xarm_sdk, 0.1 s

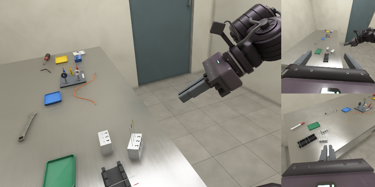R 479 127 159, 78 15 -61, 19 -98 0, 5. L 356 495 322, 71 -66 -24, -69 -71 -10, 110. Camera 430 529 397, 33 -81 -49, -94 -33 -9
right.set_servo_cartesian([479.4, 126.8, 158.9, 179.8, -52.4, 11.0])
right.set_gripper_position(41)
left.set_servo_cartesian([355.7, 495.3, 321.9, -156.4, -74.8, -67.0])
left.set_gripper_position(850)

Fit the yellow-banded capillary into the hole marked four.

right.set_servo_cartesian([480.5, 142.6, 155.0, 179.9, -52.2, 9.8])
right.set_gripper_position(59)
left.set_servo_cartesian([355.9, 494.8, 322.3, -156.0, -74.8, -67.5])
